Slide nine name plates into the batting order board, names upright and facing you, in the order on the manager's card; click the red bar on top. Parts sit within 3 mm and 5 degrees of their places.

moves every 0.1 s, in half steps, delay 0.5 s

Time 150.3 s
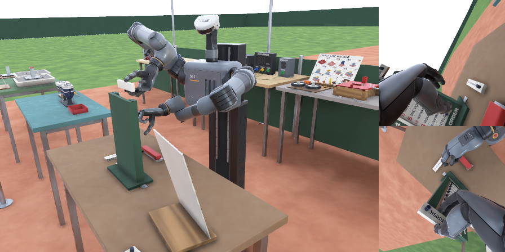C520 R437561544423505436502600504027t516525624i525568625m506568625r486543557e433515645 L437622576462574445585552512044t517484624i526423625m506423625r487460566e531576536

L515516491530484487500e517508493
L514516489530488487500e521508492
L512514490531490489500e525512492
R500500500 L512516490529490489500
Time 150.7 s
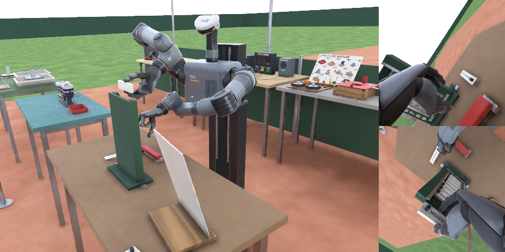C520 R439560531419501441500600501027t516525624i525568625m506568625r486543557e441517631 L441627575478588457585539535044t517484624i526423625m506423625r487460566e532582536

L511514492525492490500
L507512493521494492500
L505510493517496495500
L505512495513498496500
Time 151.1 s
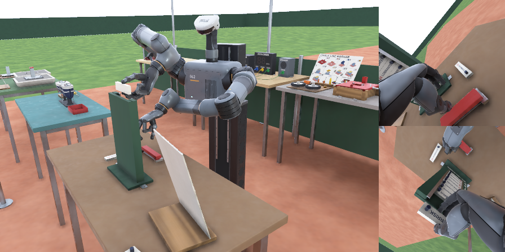C520 R438561530419500441500600500027t516525624i525568625m506568625r486543557e441518630 L444631574491597477583520552044t517484624i526423625m506423625r487460566e536585535

L506516497
L506516497
L502510500500500500500
L500502500
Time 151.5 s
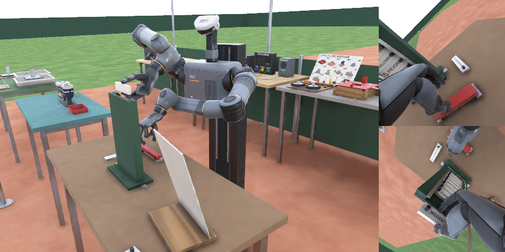C520 R437561529419500441500600500027t516525624i525568625m506568625r486543557e441518630 L446634573498600495581504559044t517484624i526423625m506423625r487460566e541587534

hold
hold
hold
hold
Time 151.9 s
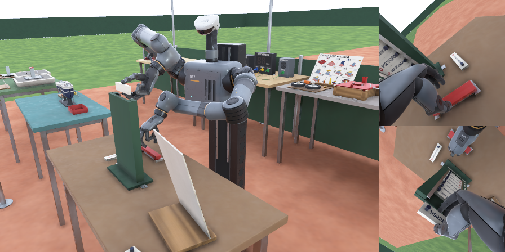C520 R437561530419500441500600500027t516525624i525568625m506568625r486543557e441518630 L447637572500600500581500559044t517484624i526423625m506423625r487460566e543589534

hold
R498504498500502500500 L503524506500502498500
R495510497502504498500 L505546507500504498500
R495516497 L503544506500504500500e503514504
R498518498 L500532502t500496500i500503500m500503500
R500522502 L500520500t500494500i499505500m500505500
R502522502 L500512500i499505500m500505500
R500522500 L502506502t500495500i499506500m500505500
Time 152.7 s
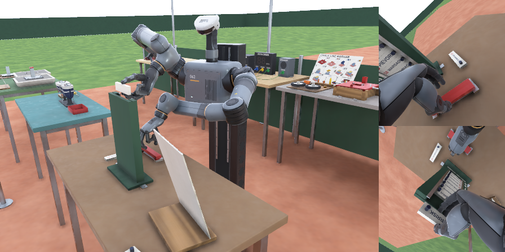C520 R437562529419501442501600501027t516525624i525568625m506568625r486543557e441518630 L448641573501600500581500558044t517484624i526423625m506423625r487460566e543590534

R500520500t501510498i500494498m500495498 Lt500495500i499506500m500505500
R500512500t500503499i500498499m500498499 Lt500495500i499506500m500505500
R500506500t500499500i500501500m500501500 L500500500t500495500i499506500m500505500
Rt500499500i500502500 Lt500499500i500502500m500501500
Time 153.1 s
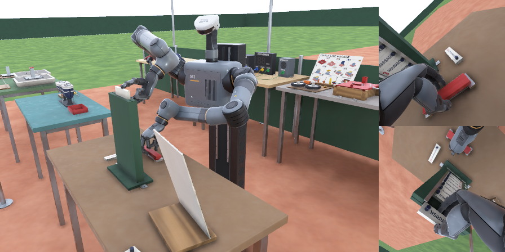C520 R437566529418502442501600501027t516524624i525568625m506568625r486543557e441520628 L448647573500600500582500557037t517480624i526427625m506426625r487460566e544593535

Rt500499500i500502500m500502500 Lt500493498i500503499m500502499
Rt500498500i500502500m500503500 Lt501488497i500505498m500504498r500500497
Rt500497500i500503500m500504500 Lt501484496i499507498m500506498
Lt502486497m500506498r500500497
